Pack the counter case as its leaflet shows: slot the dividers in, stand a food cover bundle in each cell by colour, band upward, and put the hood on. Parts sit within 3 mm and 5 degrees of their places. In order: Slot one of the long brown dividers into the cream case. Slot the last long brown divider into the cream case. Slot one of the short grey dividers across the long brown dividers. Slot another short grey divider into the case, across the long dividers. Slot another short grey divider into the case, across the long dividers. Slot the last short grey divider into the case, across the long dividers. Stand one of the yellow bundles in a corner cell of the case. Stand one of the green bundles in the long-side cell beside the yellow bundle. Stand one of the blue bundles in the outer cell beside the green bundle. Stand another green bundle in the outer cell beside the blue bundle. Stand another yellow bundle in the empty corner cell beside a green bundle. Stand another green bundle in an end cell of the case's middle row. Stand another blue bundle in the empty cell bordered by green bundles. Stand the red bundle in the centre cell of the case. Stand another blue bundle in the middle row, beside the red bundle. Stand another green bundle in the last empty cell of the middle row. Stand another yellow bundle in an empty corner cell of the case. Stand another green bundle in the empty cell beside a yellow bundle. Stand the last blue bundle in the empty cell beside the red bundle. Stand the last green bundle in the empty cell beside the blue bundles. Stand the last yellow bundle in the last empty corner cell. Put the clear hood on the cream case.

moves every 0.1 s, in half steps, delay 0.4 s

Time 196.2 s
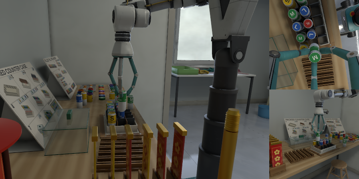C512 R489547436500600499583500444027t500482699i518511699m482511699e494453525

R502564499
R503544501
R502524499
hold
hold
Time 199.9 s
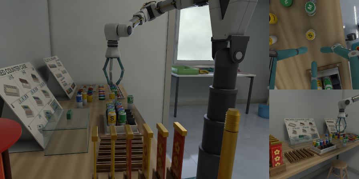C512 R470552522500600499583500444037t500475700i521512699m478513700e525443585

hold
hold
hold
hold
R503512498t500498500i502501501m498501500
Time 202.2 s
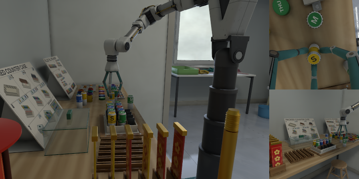C512 R468572530500600500583500444031t500478700i519511700m481511700e524449583

R518424462e503472508
R532416432t500513496
R545424400
R555440379
R562458367
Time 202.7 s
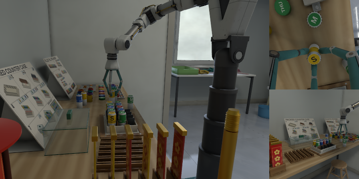C512 R468568529500600500583500444027t500480699i517510699m483510699e525448585

R564466362e452512450
R564468362e446510442
R562468363e444512434
R559472374e447508436
R554474387e453510438
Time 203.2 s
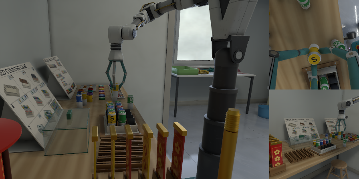C512 R476555511499600500583500444027t500480698i517510699m483510699e522445582

R543480411
R532484435
R520490461
hold
hold
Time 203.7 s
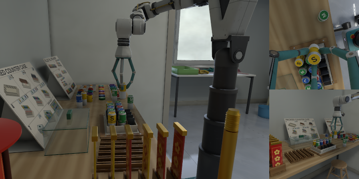C512 R488550485499600500583500444027t500480698i517510699m483510699e511448569

Ri480490492
hold
R502498499
R502510499t500512497i482490494m518490494
R502530499499500498500
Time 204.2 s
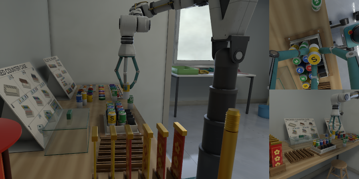C512 R492548477500600500583500444027t500480698i517510699m483510699e507449563

R503554501t500511497i484490494m517491494
R502574499m516491494
R503584501
R502586499t500510497
R503578501
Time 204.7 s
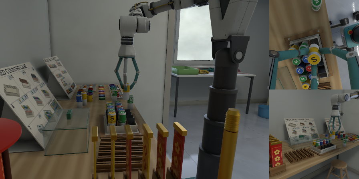C512 R492549477500600500583500444027t500480698i517510699m482510699e507449563

R503564498
R502544499
hold
hold
hold
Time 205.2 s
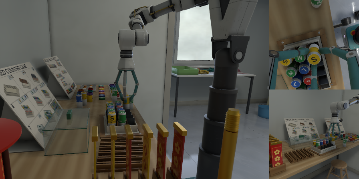C512 R492565477501600499583499444027t500480698i517510699m483510699e508457560

hold
R503500498t500508498i488493496m512494496
Rt500503499i496498499m504498499
Rt500499500i501500500m499500500
Rt500499500i501501500m499501500
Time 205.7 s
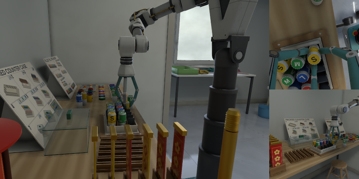C512 R492571477501600499583499444027t500480698i517510699m483510699e508461559

R502494499t500498500i501501500m498501500
R502486499t500498500i502501500m498501500
R502470499t500496500i503501500m497501500
R502450499t500498500i504502500m497501500e499472513
R503422501t500498500m498501500e499456520
R503404508t500499501m499501500e502446529
R508416542t500498501
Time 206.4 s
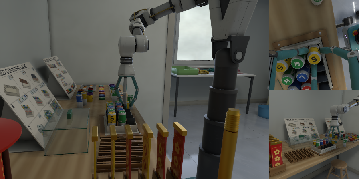C512 R492570477501600499583499444034t500477699i520512699m480512699e508460559

R514446581
R518474614
R520490627
R519496630503500501500
R519500626
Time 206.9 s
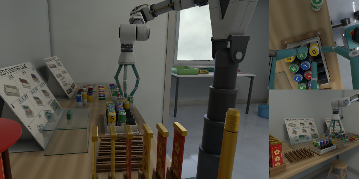C512 R492556480500600499583499444040t500473700i523513699m477513699e508453564

R515516602
R513532572
R507542541
R505540518
R503526505
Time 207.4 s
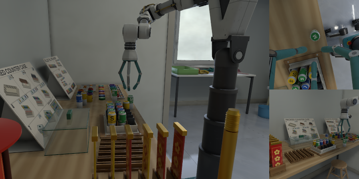C512 R495555505500600499583500444041t500473700i523513699m477513699e523447583

hold
hold
hold
hold
R501512497e496498498
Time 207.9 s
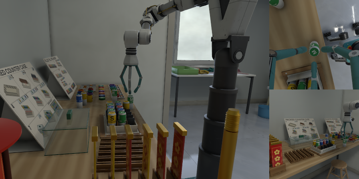C512 R496562513500600500583500444041t500473700i523513699m477513699e529448588

R501528497
R501540497
R501544497
R503532498
hold
hold
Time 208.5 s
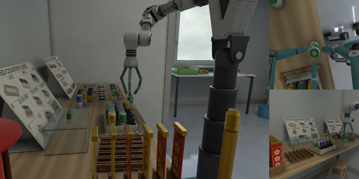C512 R496564513500600500583500444041t500473700i523513699m477513699e528448587

hold
hold
R502500499t500503500i498499500m502499500
Rt500505500i496498500m504498500
Rt500505500i496498500
Rt500505500i496498500m504498500
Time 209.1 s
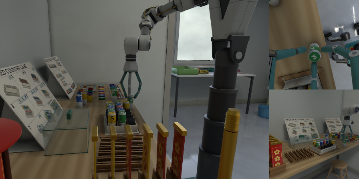C512 R496570512500600500583500444041t500473700i523513699m477513699e527451585

R503492498t500504500i496498500m504498500
R503484498t500504498i494497498m505497498
R503466498t500509497i487492496m512493496
R503444498t500514495i482489493m518490493
R501414494i482489493
R499388484
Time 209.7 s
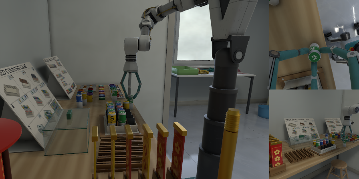C512 R496570512500600500583500444030t500479700i519511700m481511699e527451585

R499384453m517490494
R498396423e462472474
R497430388
R494460368
R494482357
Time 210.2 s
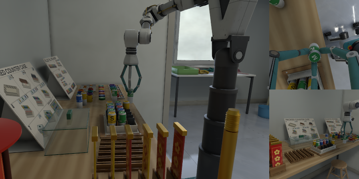C512 R496558512500600500583500444027t500481698i518510699m483510699e529447588

R495492356
R495496366e424516397
R497500381
R497502407498500501500
R499504432
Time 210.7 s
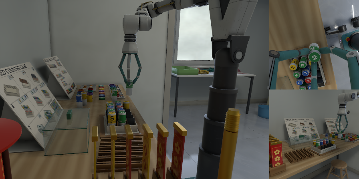C512 R495545492500600500583500444027t500481698i518510699m483510699e516445576

R501504461
hold
hold
hold
hold
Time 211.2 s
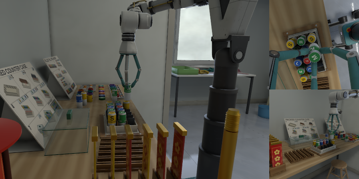C512 R494545470500600500583500444027t500481698i518510699m483510699e503449557

R501518497499500498500
R501542497500500496500t500511497i484490494m516491495
R501568497
R501580497i485490494m515492495
R502586499t500510497
